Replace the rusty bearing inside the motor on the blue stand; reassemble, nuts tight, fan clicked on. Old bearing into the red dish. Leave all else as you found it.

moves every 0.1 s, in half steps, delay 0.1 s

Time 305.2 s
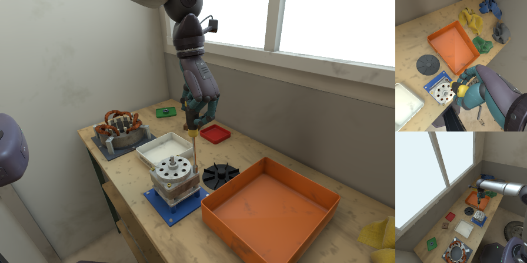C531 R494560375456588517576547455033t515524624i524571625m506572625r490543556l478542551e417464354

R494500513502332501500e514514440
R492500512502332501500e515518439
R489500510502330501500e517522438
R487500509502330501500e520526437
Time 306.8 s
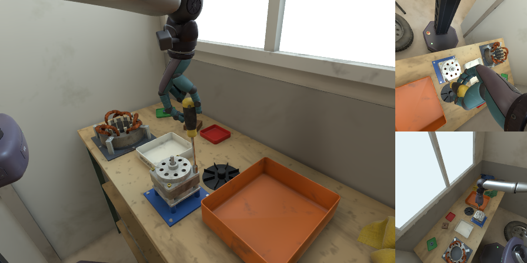C531 R493560375547588498413546518033t515524624i524571625m506572625r490543556l478542551e427481321

R500500496498448499500
hold
hold
hold
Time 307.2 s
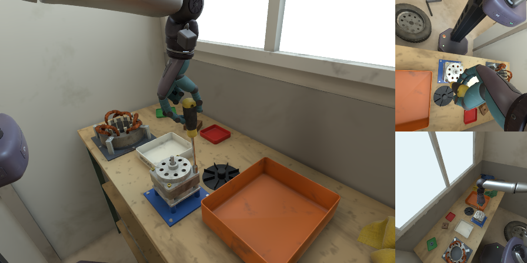C531 R493560374545589512412546491033t515524624i524571625m506572625r490543556l478542551e428483319

hold
Rt499512498i499492499m500492498
Rt500505499i500497499m500497499
Rt500499500i500501500m500501500
Rt500497500i500503500m500503500
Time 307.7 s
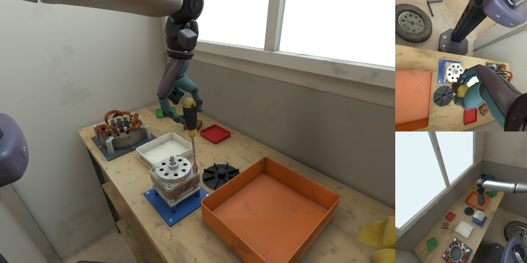C531 R493560374545589512412546490034t515523624i524571625m506572625r490543556l478542551e428483320

Rt500497500i500503500m500504500
Ri500503500
Rm500501500
Rt500498500r500499502l500499501
R496498500500502500500r500498506l501498505
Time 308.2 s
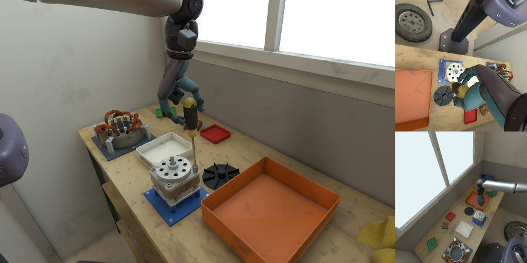C531 R493560374545588512412546490041t515520624i524576625m506576625r490543556l478542551e428483319

R497496503500522500500r500498504l500498504
R496492505500550500500t500499500r500498507l501499506
R497490507501588498500
R499488513501624498500r500499505l501499504
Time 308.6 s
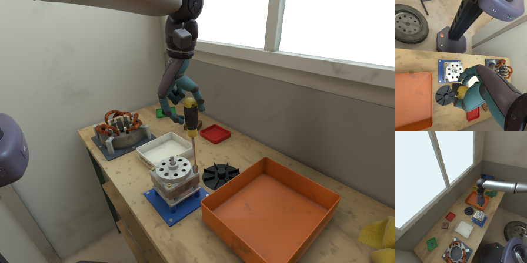C531 R493560374546588505411546502043t515518624i524576625m506576625r490540563l478539557e428482320

R500492513500648500500l500500502e484468530
R502494514500662500500l500500501e483466536
R506496511500666500500e483466538
R508496510501668498500
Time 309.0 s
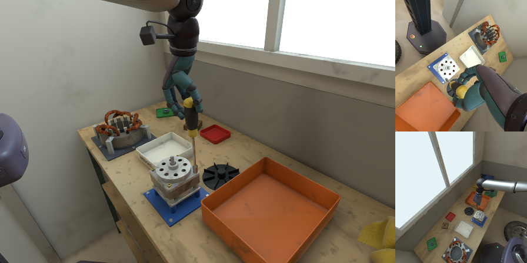C531 R493559375538588472436547561043t515518624i524576625m506576625r490540566l479539559e425478324

R510496507501670498500
R511498505501670498500
R511498501501670498500
R512498497501670498500e479468556
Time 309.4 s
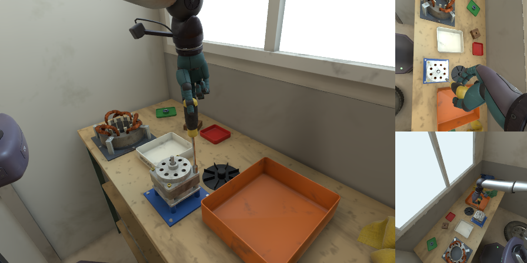C531 R494559375503588452506548588043t515518624i524576625m506576625r490540566l479539559e422472332

R511498494501670498500e479472556
R510498492501670498500e481476555
R509498489501670498500e482478558
R506496487499668497500e482480558
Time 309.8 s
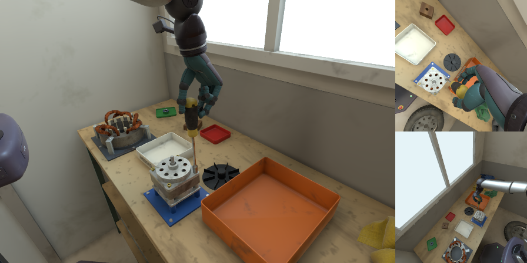C531 R494559375465588467572548551043t515518624i524576625m506576625r490540566l479539559e419467340

R502498486499668497500e485484557
R500496487499668497500e487486553
R496498485500670500500e488490550
R493498486500670500500e490494546
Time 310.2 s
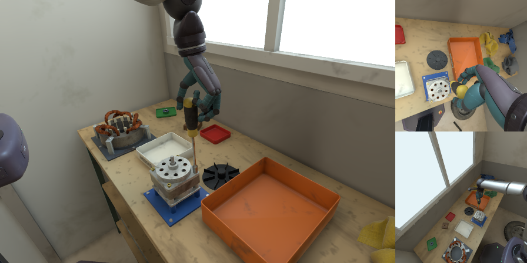C531 R494559375452588500587547487043t515518624i524576625m506576625r490540566l479539559e417465349

R491498485498670499500e492496542
R488498488498670499500
R486498492498670499500
R485498493500670500500
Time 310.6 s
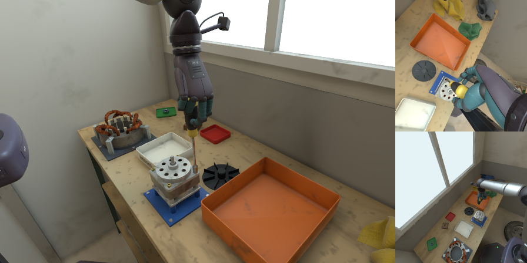C531 R494558374474588540537547420043t515518624i524576625m506576625r490540566l479539559e415464355

R484498497500670500500
R485498500500670500500
R484500501499670502500e499502526
R485504504499668502500e503504523
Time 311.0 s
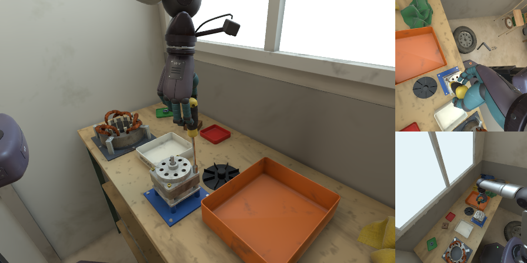C531 R493558374515588545462547421043t515518624i524576625m506576625r490540566l479539559e414463361

R489508506499650502500e504504520
R490508507500628500500
R493506506500588500500
R494504504500552500500
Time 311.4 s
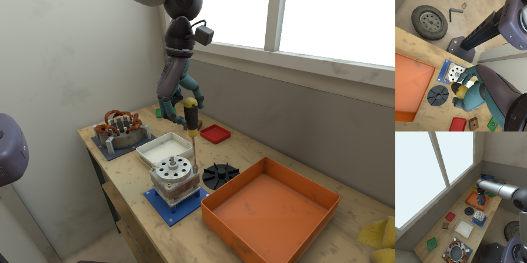C531 R493559374540588525419547464043t515518624i524576625m506576625r490540566l479539559e414464364

hold
hold
hold
hold
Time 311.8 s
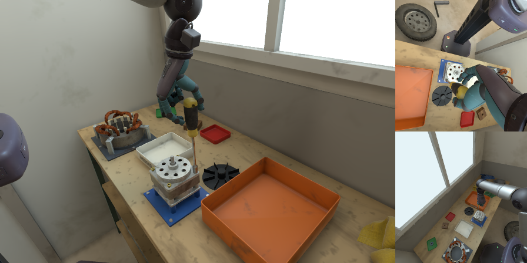C531 R493560375545588515413547483043t515518624i524576625m506576625r490540566l479539559e414464365

Rt500503500i500496500m500497500
Rt500504500i500495500m500495500
Ri500495500
Rt500504500i500495500m500496500
Rt500499500i499500500m500495500
Ri500499500m501500500
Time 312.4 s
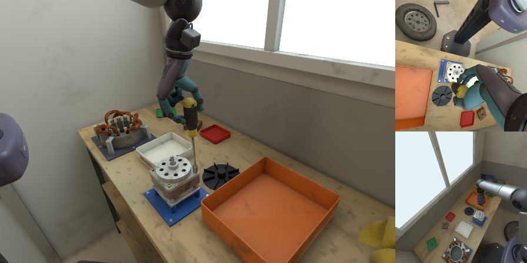C531 R493560375545588515413547483036t515521624i524571626m506571625r490540566l479539559e414464365

Rt501506499i500497499m500498499r500500499
Rt501514498i500493499m500496499r500500497l500500497
Rm500495499l501500497
Rm500494498r500500497
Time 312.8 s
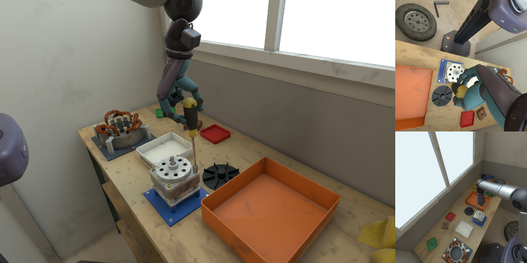C531 R493560375544588515413547483035t515521624i524571625m506571625r490540566l479539559e414464365

R499498497500498500500i499492498r500500497l501501498
R500500496500478500500t500510498l500500498
R501498494501450498500t500511498m500493498r500500497l500500498
R503498493501412498500t500513497i499492498m500492497r500500497l500500498
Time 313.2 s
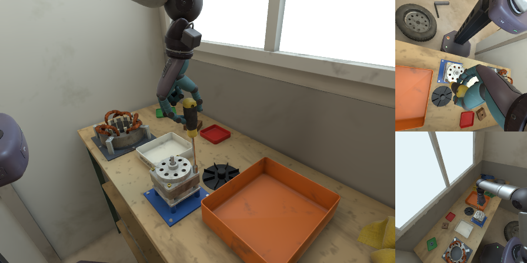C531 R493560374544588516413546481033t515522624i524570625m506571625r491540561l479540555e415464365

R507498490501376498500t501515497i499491498l500501498
R509498491500352500500t501516497m499491497r500501498l500501498
R512498492500338500500l500501498
R511498494500334500500r499501498e503500469
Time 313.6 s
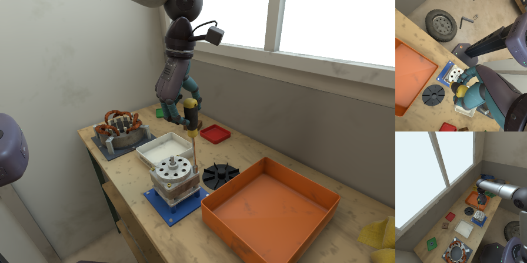C531 R493560374529588537435547440033t515523624i524570625m506571625r491540558l479540553e415464363

R512500499500330500500
R511500500502330501500
R511500505502330501500i498490498r500502499l500501499
R509500509503330499500
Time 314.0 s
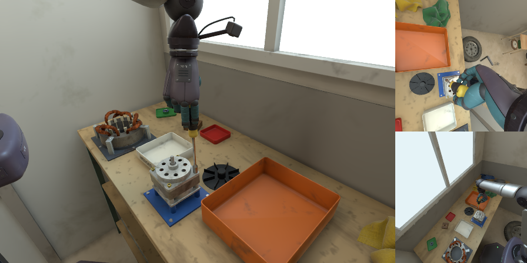C531 R494560374491588546504546411033t516523624i524570625m506571625r490541557l478541552e416464359

R507498510503330499500e506502457
R503498512503330499500e506504452
R501500512500330500500e510508450
R499500513500332500500e511510448
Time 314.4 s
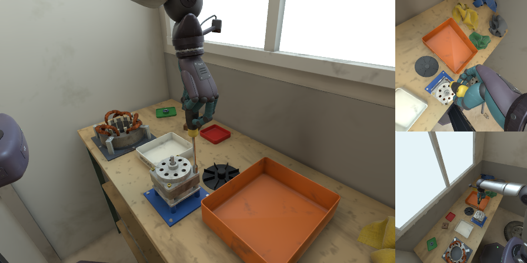C531 R494560374458588522571547447033t516523624i523571625m505571625r490542556l478542551e417464353

R496500514500332500500e514514445
R492500512502332501500
R489500510502330501500t499515496m501491497
R488498508502330501500
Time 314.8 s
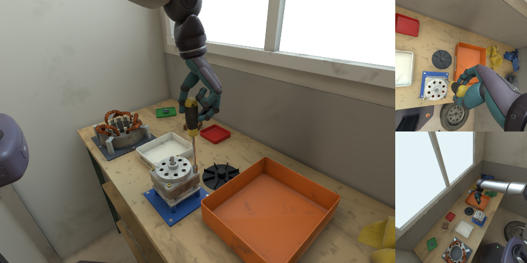C531 R494560375455588487588547510033t516523624i523571625m505571625r490542556l478542551e418466345

R484498506500330500500
R483500503499330502500e525534436
R483498499499330502500e525538436
R484498497499330502500e528542438
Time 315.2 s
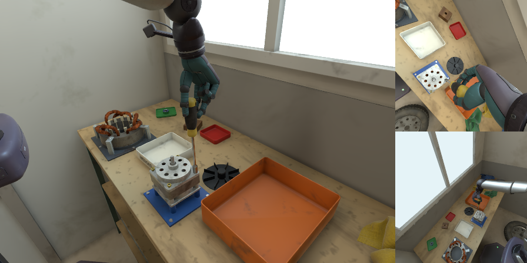C531 R494560376486588455539546579033t515523624i524570625m506571625r490542556l478542551e420469337

R486498492499330502500e526542444
R487498490500330500500e525542450
R488498488500330500500e523540455
R491498487498332499500e523540460
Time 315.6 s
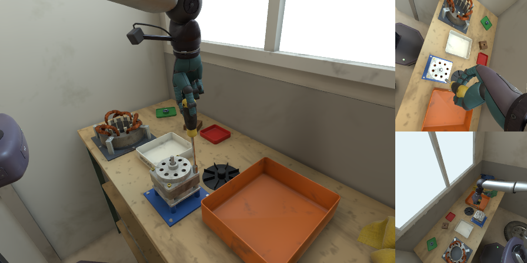C531 R493560375525588461464546581033t515523624i524570625m506571625r490542556l478542551e424475327

R493500486498332499500
R497500488498348499500
R499500488498372499500
R499498493498412499500
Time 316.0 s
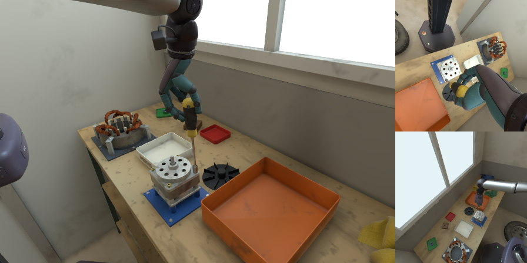C531 R493560375546588494415546525033t515523624i524570625m506571625r490542556l478542551e427481321

hold
hold
R498498499499492497500
hold
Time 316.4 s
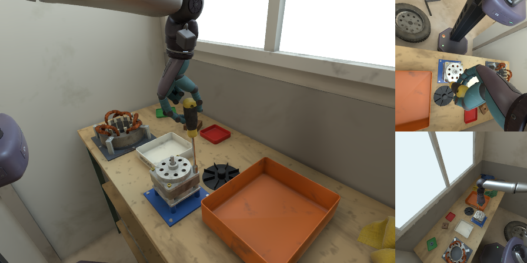C531 R493560374545589511412546492033t515523624i524570625m506571625r490542556l478542551e428483320

hold
Rt501513497i499492498m500492497
Rt500505499i500497499m500497499
Rt500499500i500501500m500501500
Rt500497500i500503500m500503500
Rt500496500i500504500m500505500
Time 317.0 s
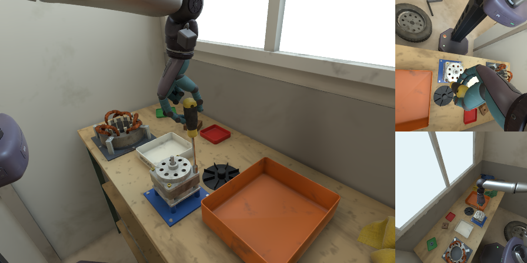C531 R493560374545588512412546491035t515521624i524572625m506571625r490542556l478542551e428483320

hold
Ri500503500r500500501l500500501
Rr500500503l500498504
Rr500499504l500499503
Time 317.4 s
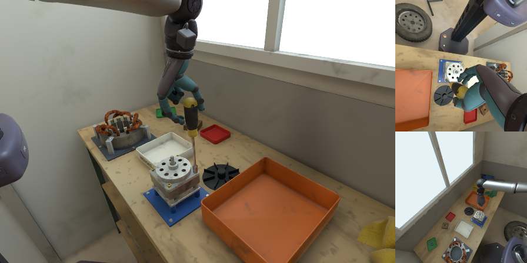C531 R493560374546588512412547491043t515518624i524576625m506576625r490542556l478542551e428483320

R497498501500520500500r500498507l500499504
R496494505500548500500
R499492508500590500500r500500504l501498504e493482516
R499490513500624500500r500500502e487474523
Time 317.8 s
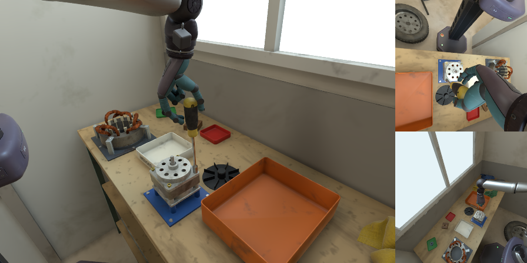C531 R493560374547588506412547502043t515518624i524576625m506576625r490540563l478540556e427482320

R500492513500650500500t500499500r500500502l501499503e484470530
R502492514500662500500e482464536
R506496511500666500500
R507496510501668498500
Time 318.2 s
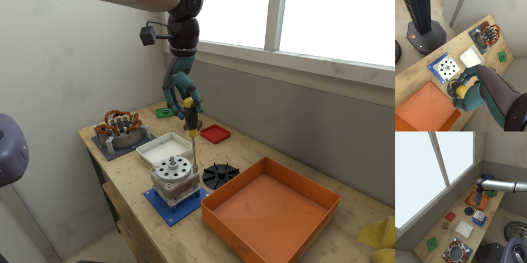C531 R493559375538588472436547561044t515517624i524576625m506576625r490540566l479539559e426478324

R510498507501670498500
R511498505501670498500
R511498501501670498500e478466554
R512496497501670498500
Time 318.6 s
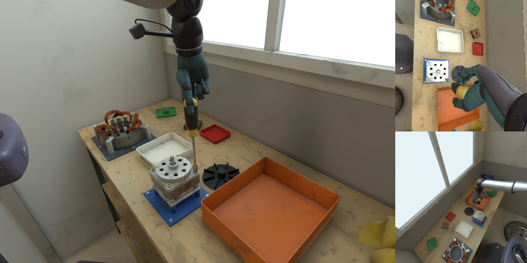C531 R493559375503588452506548588044t514517624i524576625m506576625r490541566l479539559e422472332

R511496494501670498500
R510496492501670498500
R509498491501668498500
R506498487499668497500e483482556
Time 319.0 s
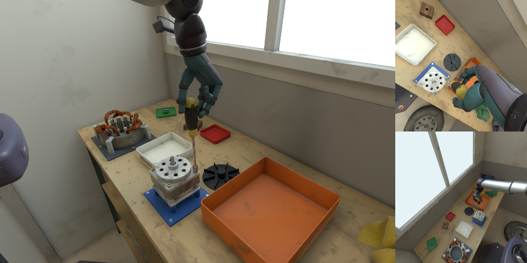C531 R494559375465588467572548551044t514517624i524576625m506576625r490541566l479539559e419467340

R502498486499668497500
R500498485499670497500
R496498485498670499500
R493498486500670500500
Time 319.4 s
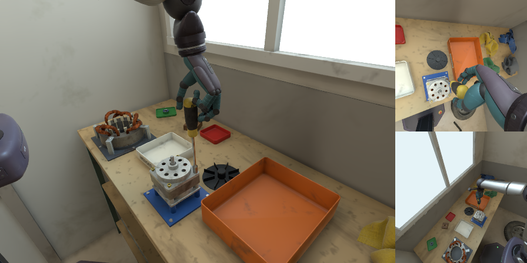C531 R494559375453588505585547478044t515517624i524576625m506576625r490541566l479539559e417465349

R491496487500670500500e493496541
R488498488498670499500e495496535
R487498490498670499500
R485498493498670499500
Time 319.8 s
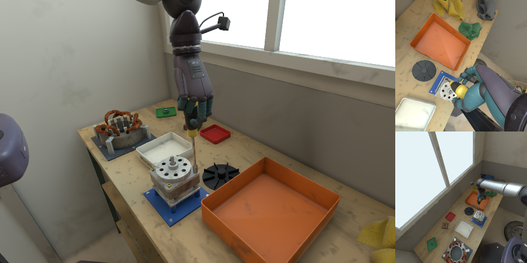C531 R494558374474588540537547420044t515517624i524576625m506576625r490541566l479539559e415464355

R484498497500670500500
R485498500500670500500
R484502501500670500500
R487504505499668502500e502506525
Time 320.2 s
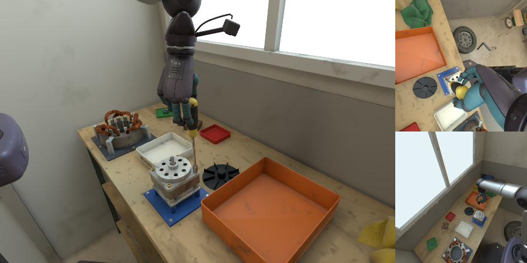C531 R493558374515588545462547421044t515517624i524576625m506576625r490541566l479539559e414463361

R488508508499650502500e502506519
R490508507499628502500e503506517
R491506505500588500500
R495504502500552500500
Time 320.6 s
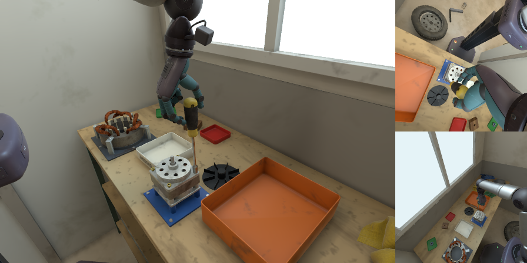C531 R493559374540588525419547464044t515517624i524576625m506576625r490541566l479539559e414464364

hold
hold
hold
R498498499
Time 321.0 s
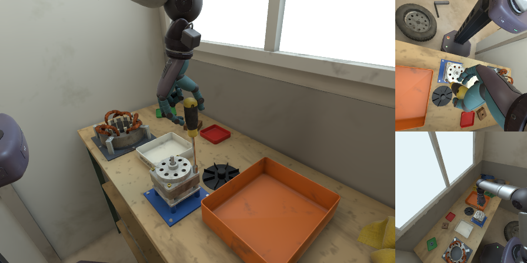C531 R493560374544588515413547483044t514517624i524576625m506576625r490541566l479539559e414464365

Rt500503500i500496500m500497500
Rt500505500i500495500m500495500
Ri500495500
Rt500504500i500495500m500496500
Rt500498500i500499500m500495500
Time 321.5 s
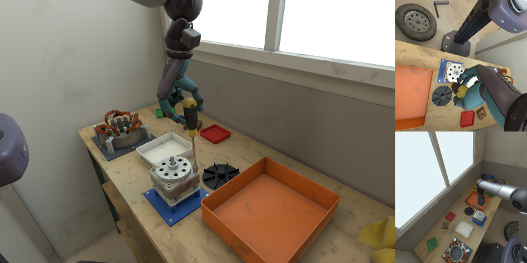C531 R493560374544588515413547483036t515521624i524571626m506571625r490541566l479539559e414464365

hold
Rt501504500i499497500m500499500
Rt501512499i499494499m500498499r500500497l500501498
Rt501510499i500496499m500499499l501500497
Rt500509499i500495499m500497499r500500497l501500497
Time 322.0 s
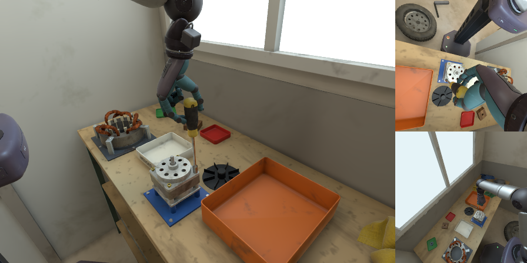C531 R493560374544588515413547483035t515521624i524570626m506570626r490541565l479539559e414464365

R498500499500498500500t500510498i499494498m500495498r500500497l501500498
R499500497500478500500i499493498m500494498r500500497l500500498
R501500494500450500500t501511498l500500498
R504498491501410498500t501512498i499492499r500500497l500500498
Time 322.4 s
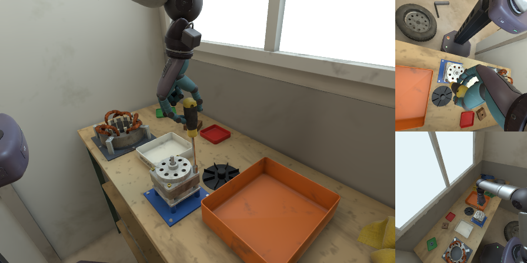C531 R493560375544588516413546481033t515522624i524570625m506571625r490540561l479539555e414464365

R507498490501376498500t501514497m500493498l500501498
R509498491500352500500r500501497l500501498
R510500492500338500500i499491498l500501498
R513500495500334500500t500514497m500492497e505500469
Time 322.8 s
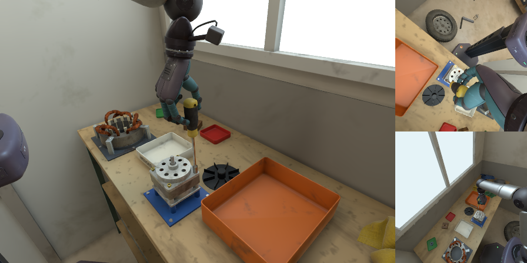C531 R493560374529588537435547440033t515523624i524570626m506571625r490541558l479540553e415464363

R512500499502332501500t500515497r499501499l500501499e505500465
R512500503502330501500e506500463
R511498505502330501500r499501499e504500462
R509498509501330498500e504502462
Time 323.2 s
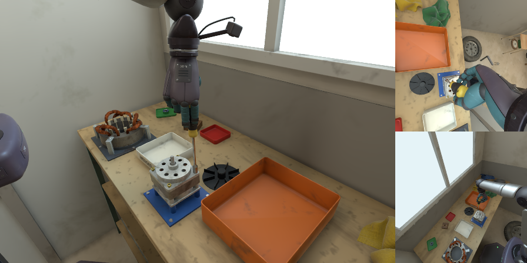C531 R494560374491588546503547412033t515523624i524570625m506571625r490542557l478541551e416464359

R507498510501330498500e506502459
R503500512503330499500
R500500513502330501500
R499500513502330501500
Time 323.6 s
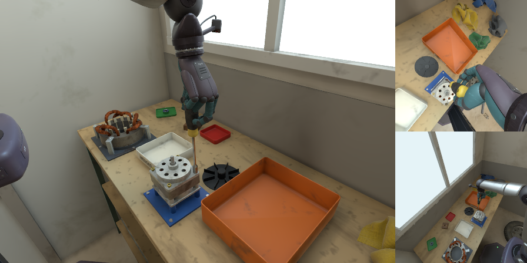C531 R494560375459588522571546447033t515523624i524570625m506571625r490542556l478541551e417464353

R496500514500332500500
R492500512502332501500e516518441
R489500510502332501500e518522436
R486500507501330503500e520526432
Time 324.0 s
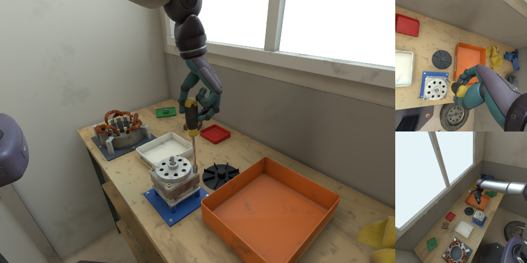C531 R494560375456588482586547520033t515523624i524570625m506571625r490542556l478541551e418466346

R485498504500330500500e521530435
R483498503500330500500e523532436
R485500500500330500500
R484500497499330502500
